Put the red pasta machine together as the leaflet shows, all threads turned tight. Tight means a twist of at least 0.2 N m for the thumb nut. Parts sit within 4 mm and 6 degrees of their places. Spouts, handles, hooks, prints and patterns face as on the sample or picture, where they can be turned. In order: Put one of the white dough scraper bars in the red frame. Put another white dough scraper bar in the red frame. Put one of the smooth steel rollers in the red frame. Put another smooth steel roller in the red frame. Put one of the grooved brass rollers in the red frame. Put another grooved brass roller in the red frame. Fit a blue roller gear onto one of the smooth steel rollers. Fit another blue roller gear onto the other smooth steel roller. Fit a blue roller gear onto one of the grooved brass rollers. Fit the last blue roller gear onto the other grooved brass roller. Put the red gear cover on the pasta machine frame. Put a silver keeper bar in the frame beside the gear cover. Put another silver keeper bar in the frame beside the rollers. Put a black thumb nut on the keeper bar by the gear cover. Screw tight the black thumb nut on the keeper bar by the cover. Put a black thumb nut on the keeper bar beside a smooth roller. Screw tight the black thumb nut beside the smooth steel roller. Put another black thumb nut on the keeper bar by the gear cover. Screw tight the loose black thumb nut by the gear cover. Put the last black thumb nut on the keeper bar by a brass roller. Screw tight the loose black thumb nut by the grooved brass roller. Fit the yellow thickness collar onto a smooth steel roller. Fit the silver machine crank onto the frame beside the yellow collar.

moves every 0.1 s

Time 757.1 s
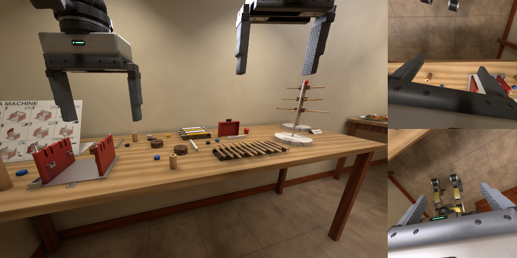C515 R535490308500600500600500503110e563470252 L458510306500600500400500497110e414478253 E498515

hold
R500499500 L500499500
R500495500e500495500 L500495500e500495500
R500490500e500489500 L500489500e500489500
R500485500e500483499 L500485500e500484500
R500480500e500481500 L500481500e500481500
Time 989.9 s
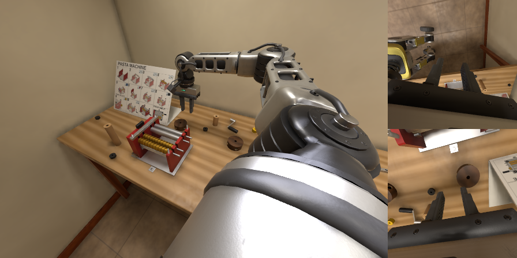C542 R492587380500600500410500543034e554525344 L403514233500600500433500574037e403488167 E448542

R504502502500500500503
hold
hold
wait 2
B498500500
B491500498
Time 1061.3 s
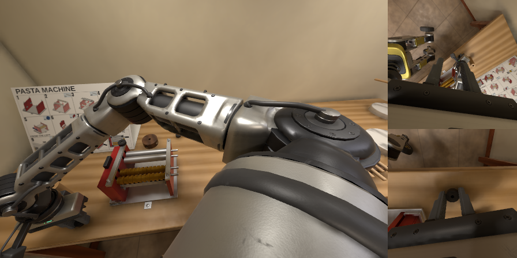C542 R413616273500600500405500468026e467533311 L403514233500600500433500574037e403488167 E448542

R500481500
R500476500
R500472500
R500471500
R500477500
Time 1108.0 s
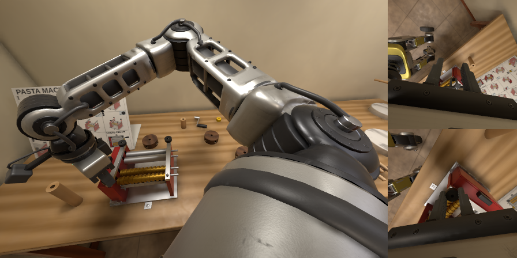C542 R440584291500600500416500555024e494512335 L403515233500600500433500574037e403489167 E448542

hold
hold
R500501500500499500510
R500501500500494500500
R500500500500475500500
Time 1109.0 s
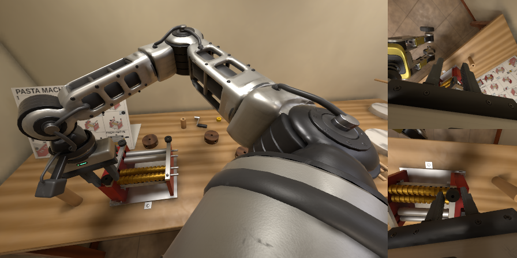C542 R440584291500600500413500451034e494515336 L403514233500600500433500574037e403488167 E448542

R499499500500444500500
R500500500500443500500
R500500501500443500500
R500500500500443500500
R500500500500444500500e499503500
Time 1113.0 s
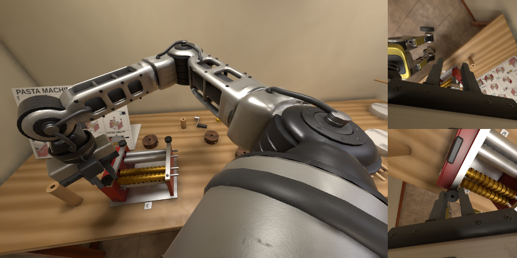C542 R440584291500600500577500564025e494522337 L403515233500600500433500574037e403489167 E448542

R500500500500556500500e501495500
R500500500500557500500
R500500500500557500500
R500500500500557500500
R500500500500557500500
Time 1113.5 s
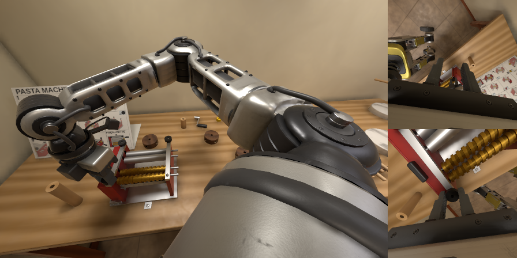C542 R440584291500600500594500465025e494520337 L403514233500600500433500574037e403489167 E448542

R500500500500557500500e500494499
R500500500500557500500
R500500500500557500500
R500500500500558500500
R500500500500555500500
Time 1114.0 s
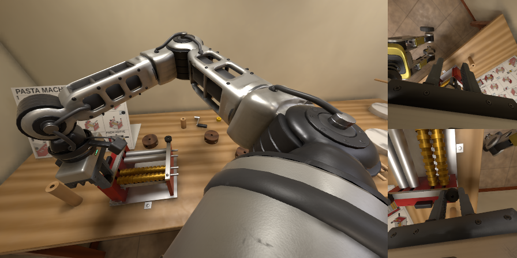C542 R440584291500600500516500401025e494518337 L403514233500600500433500574037e403488167 E448542

R500500500500541500500
R500500500500527500500
R500500500500521500500
R500500500500519500500e500495499
R500500500500519500500
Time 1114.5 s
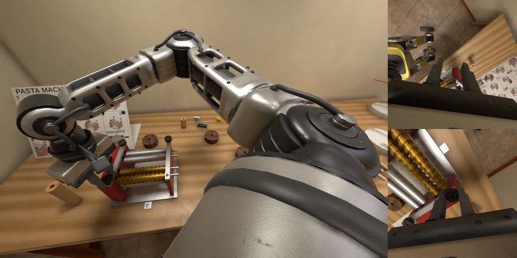C542 R440584291500600500468500405025e494517337 L403514233500600500433500574037e403488167 E448542

R500500500500521500500
R500500500500534500500
R500500500500548500500
R500500501500556500500
R500500501500557500500
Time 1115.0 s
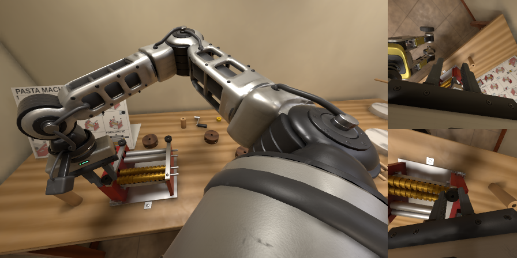C542 R440584291500600500410500456025e494515336 L403514233500600500433500574037e403488167 E448542

R500500501500557500500e499493498
R500500501500557500500
R500500501500557500500
R500500501500554500500
R500500501500534500500
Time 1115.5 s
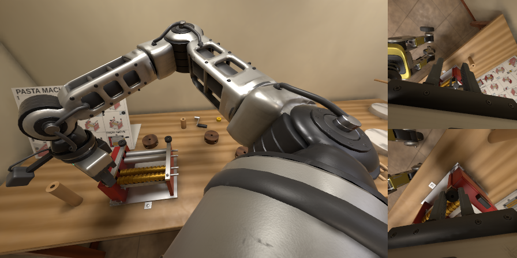C542 R440584291500600500414500551025e494513336 L403515233500600500433500574037e403489167 E448542

R500500501500513500500
hold
hold
R500500501500498500510
R500500501500494500509
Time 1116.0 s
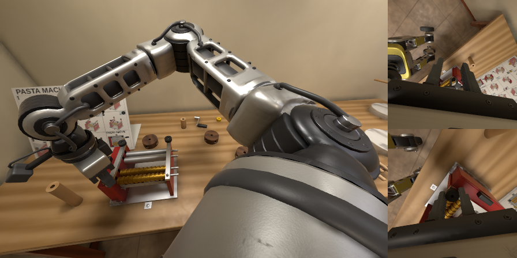C542 R440584291500600500416500554035e494513336 L403515233500600500433500574037e403489167 E448542

R500500500500475500500
R500500499500455500500
R500500500500445500500e500501500
R500500500500443500500
R500500500500443500500
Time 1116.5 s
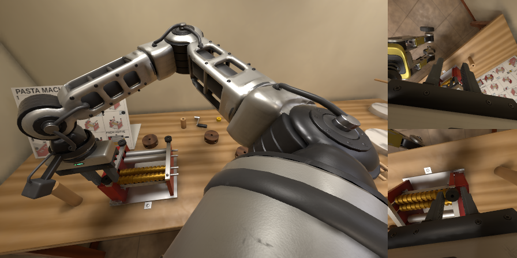C542 R440584291500600499404500471034e494514336 L403514233500600500433500574037e403489167 E448542

R500500500500443500500
R500500500500444500500
R500500500500444500500
R500500500500443500500
R500501500500443500500e501501501
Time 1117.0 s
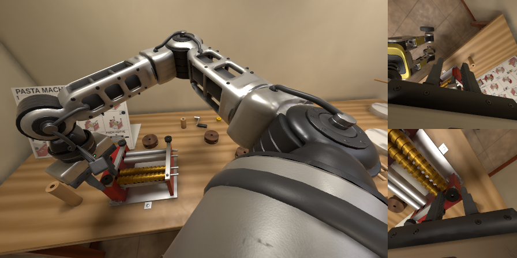C542 R440584291501600500477500403034e494517337 L403514233500600500433500574037e403489167 E448542

R500500500500443501500
R500499500500443501500
R500500500500444500500
R500500500500444500500
R500500500500443500500
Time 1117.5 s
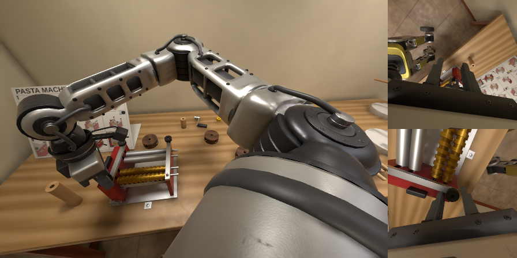C542 R440584291500600500573500432034e494519337 L403514233500600500433500574037e403488167 E448542

R500500500500443500500e501501501
R500500500500443500500
R500500500500443500500
R500501500500444500500
R500500500500444500500
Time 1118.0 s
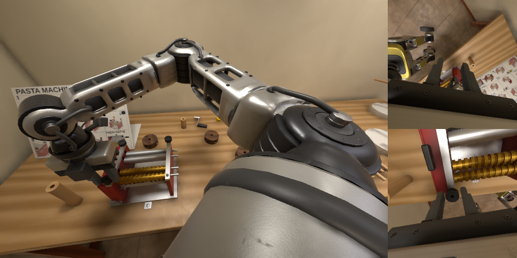C542 R440584291500600500596500529034e494521337 L403514233500600500433500574037e403489167 E448542

R500500500500443500500
R500500500500443500500e500501500
R500500500500444500500
R500500500500444500500
R500500500500443500500
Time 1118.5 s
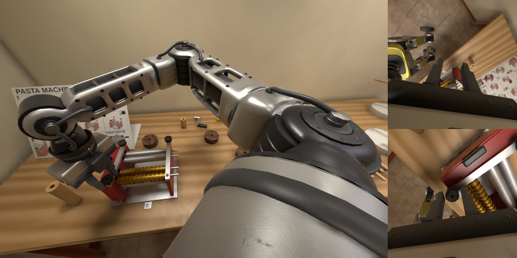C542 R440584291500600500532500595034e494522338 L403514233500600500433500574037e403489167 E448542

R500500500500447500466e500499500
R500500500500466500500
R500500500501490500500
R500500500501520500500
R500500500500544500500
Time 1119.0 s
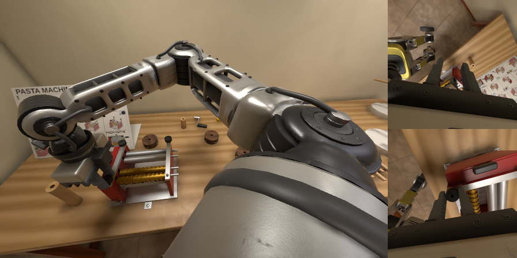C542 R440584291500600500503500600026e494522337 L403515233500600500433500574037e403489167 E448542

R500500500500555500500
R500500500500557500500
R500500500500557500500e499497499
R500500500500557500500
R500500500500557500500
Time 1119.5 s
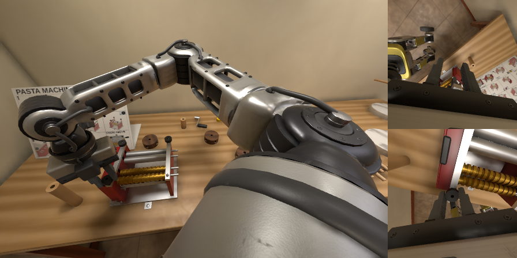C542 R440584291500600500588500547026e494521337 L403515233500600500433500574037e403489167 E448542

R500500501500557500500e501495500
R500500501500557500500
R500500500500557500500
R500500500500557500500
R500500500500557500500
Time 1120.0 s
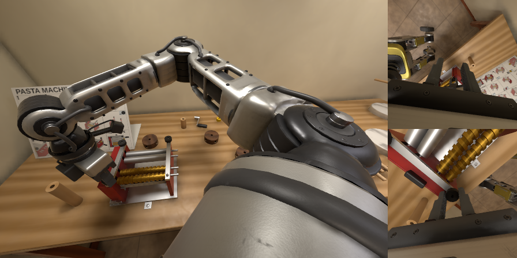C542 R440584291500600500584500446026e494520337 L403515233500600500433500574037e403489167 E448542

R500500500500557500500e501495500
R500500501500557500500
R500500500500557500500
R500500500500557500500
R500500500500557500500e500494499
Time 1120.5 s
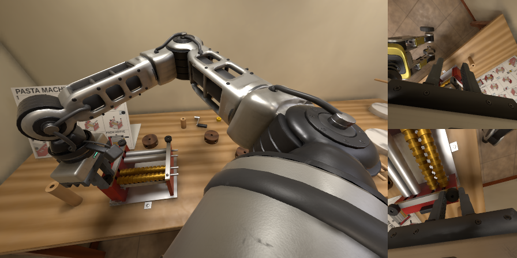C542 R440584291500600500495500400026e494518337 L403514233500600500433500574037e403488167 E448542

R500500500500557500500
R500500500500557500500
R500500500500557500500
R500500500500557500500
R500500500500557500500e500494499
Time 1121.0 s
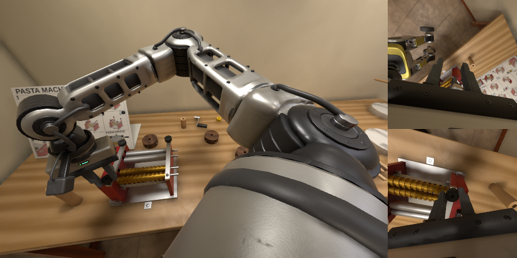C542 R440584291500600500416500446026e494516336 L403514233500600500433500574037e403488167 E448542

R500500500500557500500
R500500500500557500500
R500500500500557500500
R500500500500554500500
R500500500500534500500
